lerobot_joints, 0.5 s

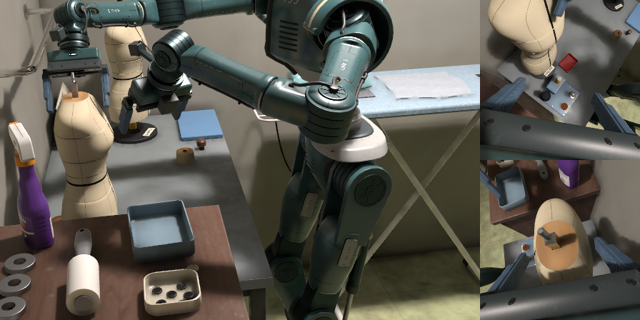R joints 84 7 -71 50 -81 74 -42, 607 53 376, 6 59 -81, 99 -14 -3, 110. L joints 68 62 -57 110 -81 73 -25, 467 194 377, 20 -54 -82, -94 -35 0, 110. Torso joints 486. Base. Camera 588 1461 872, -21 -88 -42, -97 25 -3
{"right_j1.pos": 84.2, "right_j2.pos": 6.9, "right_j3.pos": -70.9, "right_j4.pos": 50.2, "right_j5.pos": -81.3, "right_j6.pos": 74.0, "right_j7.pos": -42.2, "right_grip.pos": 100, "left_j1.pos": 67.7, "left_j2.pos": 61.6, "left_j3.pos": -57.5, "left_j4.pos": 109.7, "left_j5.pos": -80.9, "left_j6.pos": 73.5, "left_j7.pos": -25.2, "left_grip.pos": 100, "t1.pos": 486.5, "forward.pos": 0.0, "left.pos": 0.0, "turn_left.pos": 0.0}

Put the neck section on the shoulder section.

{"right_j1.pos": 79.8, "right_j2.pos": 24.8, "right_j3.pos": -72.5, "right_j4.pos": 72.8, "right_j5.pos": -85.4, "right_j6.pos": 69.5, "right_j7.pos": -28.3, "right_grip.pos": 100, "left_j1.pos": 67.7, "left_j2.pos": 61.6, "left_j3.pos": -57.5, "left_j4.pos": 109.7, "left_j5.pos": -80.9, "left_j6.pos": 73.5, "left_j7.pos": -25.3, "left_grip.pos": 100, "t1.pos": 486.4, "forward.pos": 0.0, "left.pos": 0.1, "turn_left.pos": 0.0}
